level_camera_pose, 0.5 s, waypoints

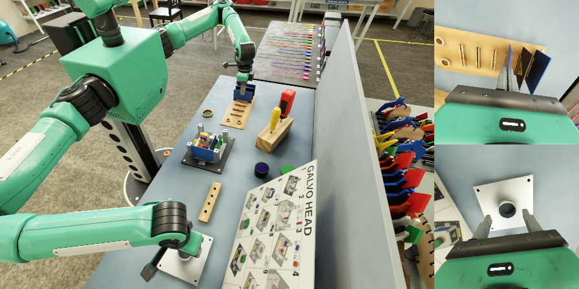R -110 619 147, 0 100 1, -94 0 34, 70. L 116 597 878, 0 100 0, 33 0 94, 2. Base. Camera 666, -2 75 66, 100 3 0
R473655287500600501406500534070 L529649470500600500533500594002 B500500500

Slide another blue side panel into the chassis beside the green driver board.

R473655287500600499406500533070 L529639469500600500533500594000
